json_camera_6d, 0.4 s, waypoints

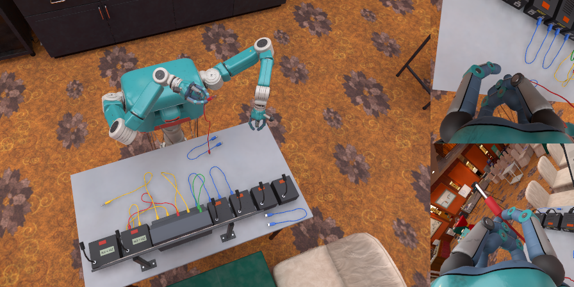R -36 -182 1229, 88 46 -12, -10 42 90, 0, tips 0 18 95, 8 0 122, 0 -16 67, -7 0 121. L 220 -81 1594, -6 79 61, -8 61 -79, 0, tips 0 -18 95, 12 0 123, 0 16 67, -12 0 123. Base. Camera 1659, 1 -47 -88
{"right": {"position": [-0.036, -0.182, 1.229], "rotation": [-0.467, 0.780, -0.415, -0.098, 0.421, 0.902], "gripper": 0.000, "thumb": [0.000, 0.018, 0.095], "index": [0.008, 0.000, 0.122], "middle": [0.000, -0.016, 0.067], "ring": [-0.007, 0.000, 0.121]}, "left": {"position": [0.220, -0.081, 1.594], "rotation": [0.995, 0.094, -0.030, -0.081, 0.609, -0.789], "gripper": 0.000, "thumb": [0.000, -0.018, 0.095], "index": [0.012, 0.000, 0.123], "middle": [0.000, 0.016, 0.067], "ring": [-0.012, 0.000, 0.123]}, "base": [0.000, 0.000, 0.000]}

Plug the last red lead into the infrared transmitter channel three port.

{"right": {"position": [-0.043, -0.124, 1.310], "rotation": [-0.586, 0.715, -0.380, -0.216, 0.314, 0.924], "gripper": 0.000, "thumb": [0.000, 0.023, 0.085], "index": [-0.002, 0.000, 0.115], "middle": [0.000, -0.016, 0.075], "ring": [0.002, 0.000, 0.116]}, "left": {"position": [0.220, -0.081, 1.594], "rotation": [0.995, 0.094, -0.030, -0.081, 0.609, -0.789], "gripper": 0.000, "thumb": [0.000, -0.023, 0.085], "index": [0.012, 0.000, 0.122], "middle": [0.000, 0.016, 0.075], "ring": [-0.012, 0.000, 0.122]}, "base": [0.000, 0.000, 0.000]}
